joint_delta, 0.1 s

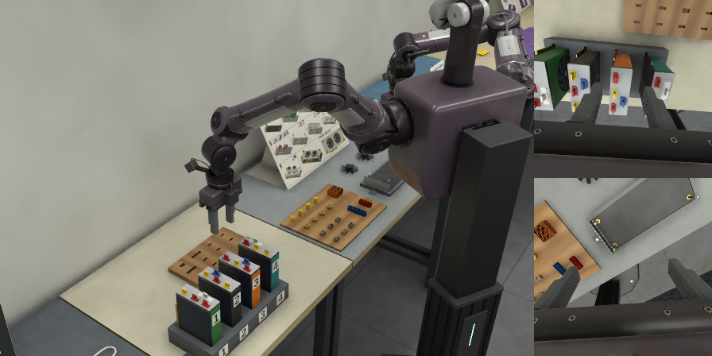R joints 112 36 -115 104 -74 14 156, 476 -158 238, 0 0 -100, 0 -100 0, 110. L joints 30 141 -68 117 -49 27 -66, 174 581 266, 0 0 -100, 48 -88 0, 50. Torso joints 845. Base. Camera -1051 1032 1221, 77 -36 -53, -42 -91 0

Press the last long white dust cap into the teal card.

R500500500501500500501500 L499499500497500500499500 B500500500
